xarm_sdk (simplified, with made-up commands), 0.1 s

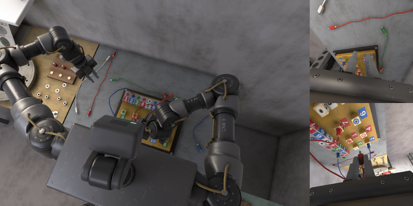R 260 87 194, 12 59 -80, -98 21 1, 13. L 414 381 196, -13 -28 -95, 91 -42 0, 22. Base. Camera 83 -101 1238, 27 13 -95, 32 -95 -4
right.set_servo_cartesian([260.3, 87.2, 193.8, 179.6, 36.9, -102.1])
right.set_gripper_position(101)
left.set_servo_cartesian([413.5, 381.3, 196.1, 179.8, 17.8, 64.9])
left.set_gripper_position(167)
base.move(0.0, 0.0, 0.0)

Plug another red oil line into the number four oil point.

right.set_servo_cartesian([251.3, 97.9, 158.9, 179.7, 42.5, -103.5])
right.set_gripper_position(0)
left.set_servo_cartesian([413.1, 380.5, 196.5, 179.8, 17.8, 64.9])
base.move(-0.1, 0.0, 0.0)
